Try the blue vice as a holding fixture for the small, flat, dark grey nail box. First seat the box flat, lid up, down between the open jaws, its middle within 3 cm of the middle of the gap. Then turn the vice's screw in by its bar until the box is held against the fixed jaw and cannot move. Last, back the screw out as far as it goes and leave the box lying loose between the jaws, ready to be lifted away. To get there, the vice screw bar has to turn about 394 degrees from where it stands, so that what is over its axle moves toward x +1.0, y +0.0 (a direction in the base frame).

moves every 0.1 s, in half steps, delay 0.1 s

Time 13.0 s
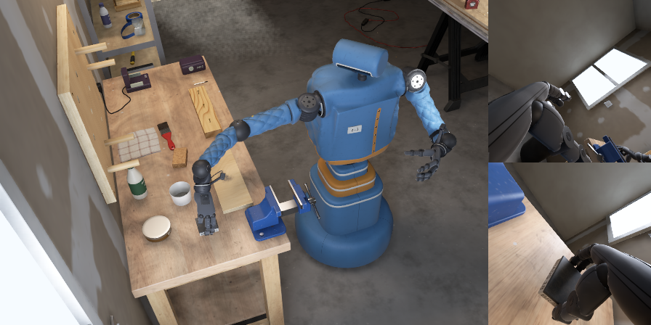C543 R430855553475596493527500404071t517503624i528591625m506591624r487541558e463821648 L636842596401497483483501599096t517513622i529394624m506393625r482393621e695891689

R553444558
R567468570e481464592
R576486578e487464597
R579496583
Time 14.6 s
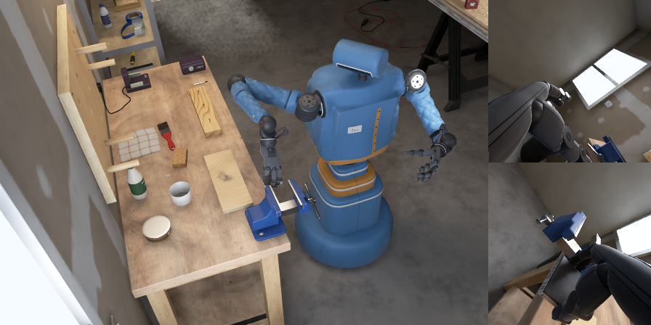C543 R495852600474596493528500404071t517503624i528591625m506591624r487542557e464800697 L636842596401497483483501599096t517513622i529394624m506393625r482393621e695892689

R520502470
R507498482499500498500
R502496496
hold
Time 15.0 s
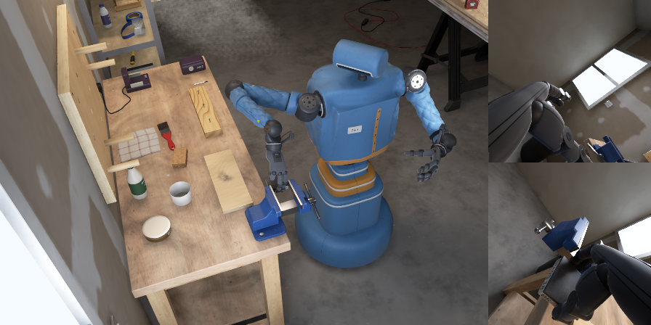C543 R499854595475597493528500404071t517503624i528591625m506591624r487542557e462801687 L635842596401497483483501599096t517513622i529394624m506393625r482393621e695892689

hold
hold
R501496502
hold
R498496501
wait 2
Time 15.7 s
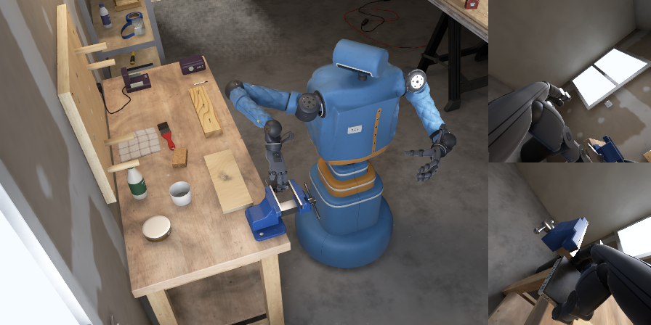C543 R499853595475597493528500404071t517503624i528591625m506591624r487542557e462801687 L636842596401497483483501599096t517513622i529394624m506393625r482393621e695892689

R508496484
R511494464502502499500
R514494455
R513496458
